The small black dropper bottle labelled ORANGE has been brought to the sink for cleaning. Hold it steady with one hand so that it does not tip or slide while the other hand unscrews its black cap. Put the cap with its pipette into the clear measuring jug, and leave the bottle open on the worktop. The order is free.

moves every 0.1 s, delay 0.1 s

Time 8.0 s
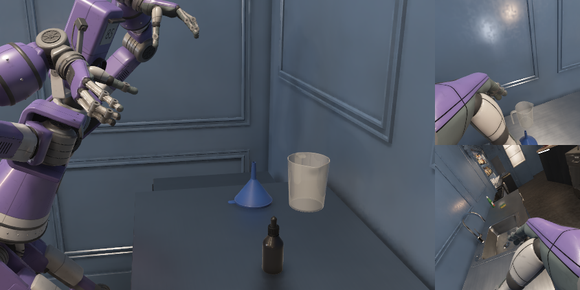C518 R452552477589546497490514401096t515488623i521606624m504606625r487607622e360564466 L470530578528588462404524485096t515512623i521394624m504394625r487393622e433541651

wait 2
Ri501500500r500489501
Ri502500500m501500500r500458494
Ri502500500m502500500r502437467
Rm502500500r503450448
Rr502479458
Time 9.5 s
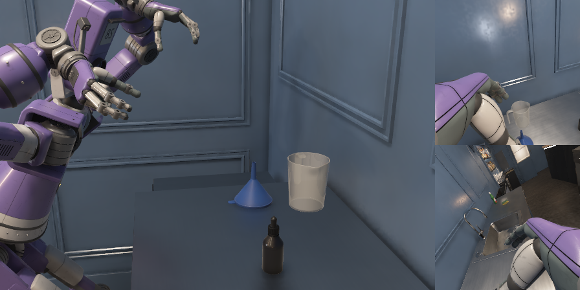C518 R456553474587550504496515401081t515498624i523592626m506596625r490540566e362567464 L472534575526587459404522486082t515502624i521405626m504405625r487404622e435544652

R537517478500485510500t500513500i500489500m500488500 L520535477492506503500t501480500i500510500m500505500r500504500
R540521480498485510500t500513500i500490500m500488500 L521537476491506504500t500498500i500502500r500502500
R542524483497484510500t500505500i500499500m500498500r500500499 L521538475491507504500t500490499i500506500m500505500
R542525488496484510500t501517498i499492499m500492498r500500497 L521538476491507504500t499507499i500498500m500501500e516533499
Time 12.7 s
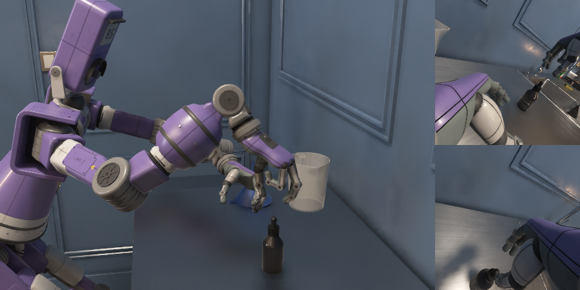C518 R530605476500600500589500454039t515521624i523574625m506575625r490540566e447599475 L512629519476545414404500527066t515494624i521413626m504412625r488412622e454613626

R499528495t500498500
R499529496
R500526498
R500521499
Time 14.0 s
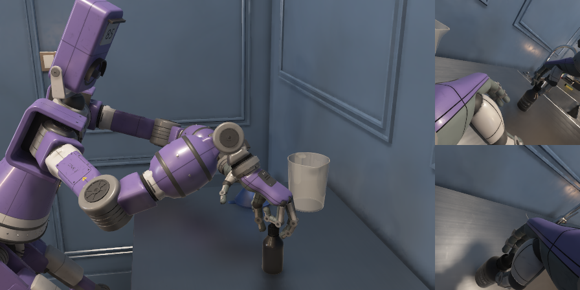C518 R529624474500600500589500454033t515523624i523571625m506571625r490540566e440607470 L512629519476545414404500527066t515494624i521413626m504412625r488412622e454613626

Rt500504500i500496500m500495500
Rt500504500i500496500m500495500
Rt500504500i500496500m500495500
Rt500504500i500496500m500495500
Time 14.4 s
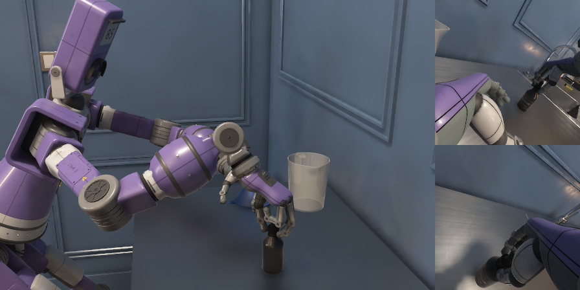C518 R529624474500600500589500454023t515527624i523566625m506564625r490540566e440607471 L512629519476545414404500527066t515494624i521413626m504412625r488412622e454613626

Rt500499500i500496500m500495500
Rt500501500i501500500m500499500
Rt501508498i500498499m500497498
Rt501516496i499496498m500495497r500500497
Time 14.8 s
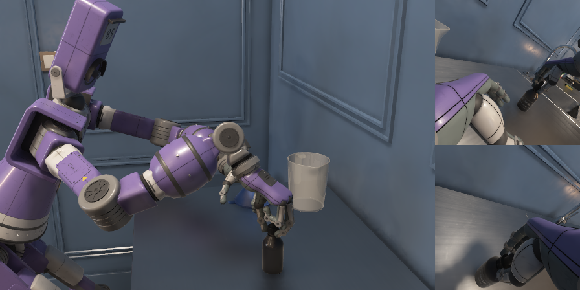C518 R529624474500600500589500454020t515527625i524563625m506561626r490540566e440607471 L512629519476545414404500527066t515494624i521413626m504412625r488412622e454613626

Rt501519494i499493498m500492496
Rt501517495i499493498r500500497
Ri499492498m500491496r500500497
hold
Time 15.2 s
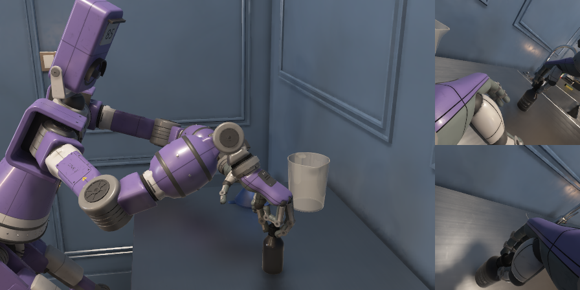C518 R529624474500600500589500454017t515531624i524563625m506561625r490540563e440607471 L512629519476545414404500527066t515494624i521413626m504412625r488412622e454613626

Rr500500497
R500499500
R500496500r500501497
R499491501
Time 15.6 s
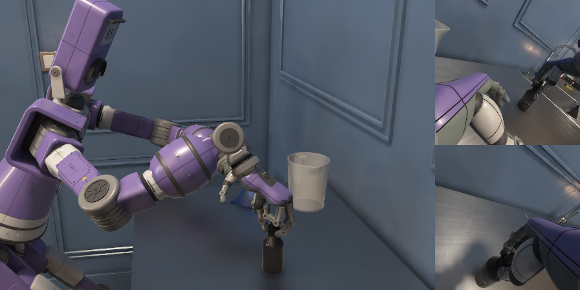C518 R529624474500600500589500454017t515530624i524563625m507561625r490540559e440607471 L512629519476545414404500527066t515494624i521413626m504412625r488412622e454613626

R497484505
R493480511r500501499
R486484520e497495497
R479491529e494498495
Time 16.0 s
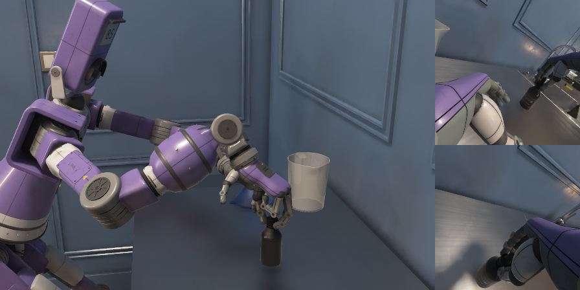C518 R528619476500600500589500454017t515530624i524563625m507561625r490541557e441605471 L513629519476545414404500527066t515494624i521413626m504412625r488412622e454613626

R474496537r500501499e493501495
R472499541
R473500540
R475500535
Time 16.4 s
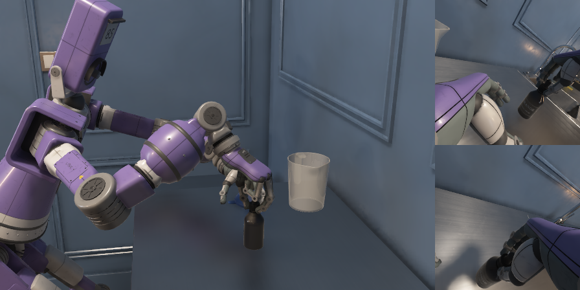C518 R518617490500600499589499454017t515530624i524563625m507561625r490543556e439605469 L512629519476545414404500527066t515494624i521413626m504412625r488412622e454613626

R480504529
R484509523
R491514515
R495515508
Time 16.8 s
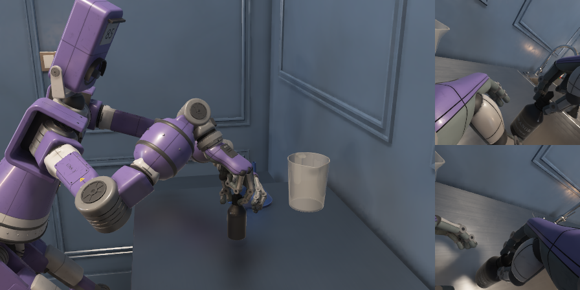C518 R509619502500600500589500454017t515530624i524563625m507561625r490543556e439608469 L512629519476545414404500527066t515494624i521413626m504412625r488412622e454613626

R498513503
R499507500
hold
R500500500
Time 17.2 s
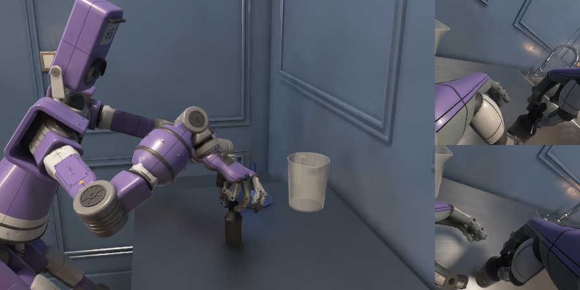C518 R508624504500600500589500454017t515530624i524563625m507561625r490543556e437609469 L512629519476545414404500527066t515494624i521413626m504412625r488412622e454613626

hold
hold
R500500500t501508498i499496499m499496499 L498502495499500500500e500499497
Rt501500500i500500501m500499500 L496505489497500501500e500499494
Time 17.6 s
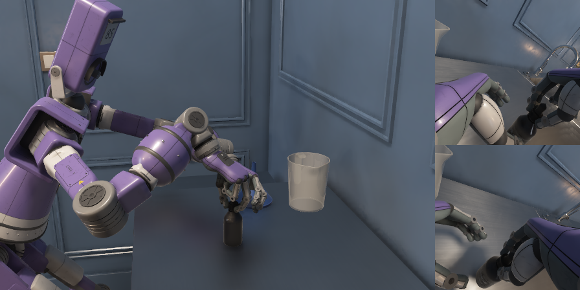C518 R508624504500600500589500454017t515530624i524563625m507561625r490543556e437609469 L512629519476545414404500527066t515494624i521413626m504412625r488412622e454613626

Rt500499500i500501500m500501500 L495509483495500501500e500501489
Rt500499500i500502500m501502500 L494511479494500502500e499504484
Rt500499499i500502499m500502499 L493513474493500502500e496507479
Rt500498500i500503500m500503500 L492514472492500502500t500496500i500501500m500503500r500503500e493513474
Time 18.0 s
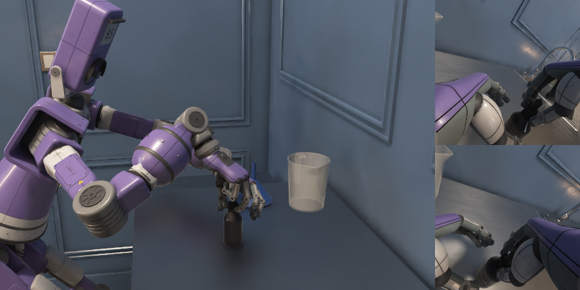C518 R508624504500600500589500454020t515528624i524564626m507563626r490543556e437610469 L510632513475540412404500527066t515494624i521413626m504412625r488412622e454614621

Rt500492500i500507500m500509500r500499504 L492514472492500502500t500494500i500503500m500505500r500505500e491516473
Rt500494500r500498506 L493514473493500502500t500494500m500505500r500505500e488517471
R500500500500501500500r500497507 L495511477494499502500t500495500i500504500m500505500r500505500e489514474
R500500500500504500500r500499505 L495509481495499501500t500495500i500504500m500505500r500505500e489511477
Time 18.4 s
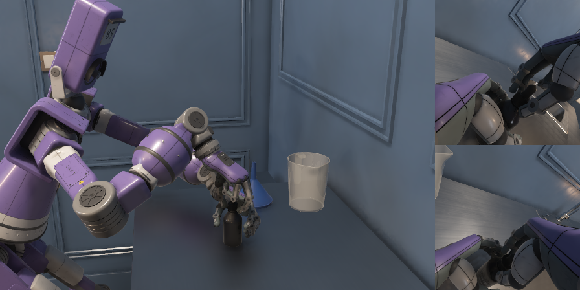C518 R508624504500600500589500454033t515522624i524571625m507570625r490542559e437610469 L507637501474529408404500527057t515489624i521415626m504417625r488416622e450620610

R500500500500506500500r500500504 L496507486496500501500i500504500m500505500r500505500e490509482
R501500501500507500500 L497505490t500496500i500504500m500505500r500505500e493505485
R501500501500508500500e505496502 L498503495499500500500t500497500i500505500m500505500r500505500e496503492
R500500500500509500500r500500501e504491501 Lt500497500i500505500m500505500r500505500e499501498
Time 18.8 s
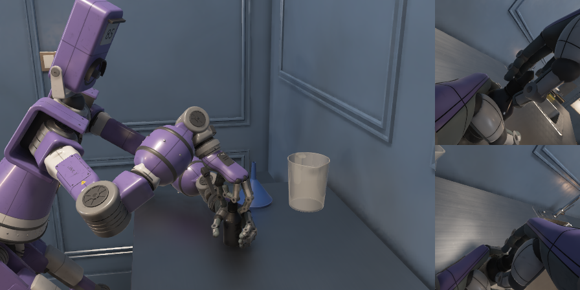C518 R508624505500600500585500447036t515521624i524572625m507572625r490540565e439610470 L505640495473523406404500527047t515484624i521420626m504423625r488422622e446624602

R500500500500510500500e504490500 Lt500497500i500506500m500505500r500505500
R500500500500510500500e505490501 L500500500t500496500i500506500m500505500r500505500
R500500500500510500500 Li500506500m500505500r500505500
R500499500500510500500e505494503 Lt500496500i500506500m500505500r500505500
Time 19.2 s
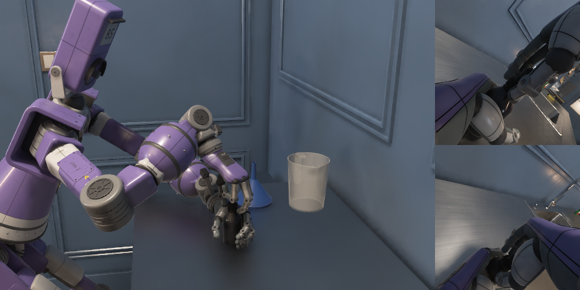C518 R508624505500600500577500436036t515521624i524572625m507572625r490540566e441606471 L505640494474523406404500527037t515480624i521427626m504429625r488429622e446624602

R500500501500510500500e506493504 Lt500496500i500506500m500505500r500505500
R500500501500510500500e505488502 Lt500496500i500507500m500505500r500505500
R500501501500509500500e504485500 Lt500496500i500507500m500505500r500505500
R500499500500509500500e503483500 Lt500496500i500507500m500505500r500505500
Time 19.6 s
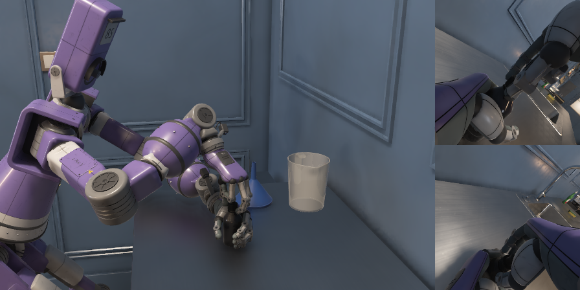C518 R508624505500600500567500426036t515521624i524572625m507572625r490540566e443603472 L505640494474523406404500527025t515475624i521435626m504435625r488435622e445624601

R500499500500510500500e504482501 Lt500496500i500502499m500505500r500505500
R501499500500510500500e505481503 Lt500496500m500505500r500505500
R500501500500510500500e504484502 Lt500501500m500505500r500505500
R500499500500509500500e503483502 Lm500505500r500505500
